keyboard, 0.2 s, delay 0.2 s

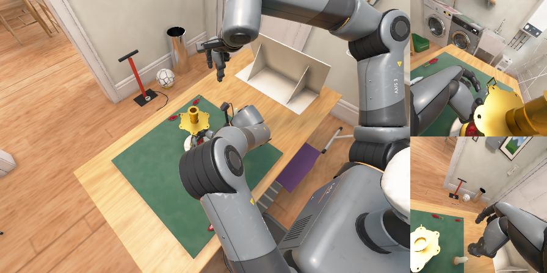R 23 401 501, 0 100 0, -27 0 96, 33, tips 17 13 123, 27 80 125, 6 44 75, -13 40 67. L -60 617 359, -79 51 33, 26 -21 94, 5, tips 17 -29 108, 25 -58 109, 6 -44 68, -13 -41 61. Camera 762, -3 84 54, 100 3 0

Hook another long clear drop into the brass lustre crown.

L> f3 w1 x5
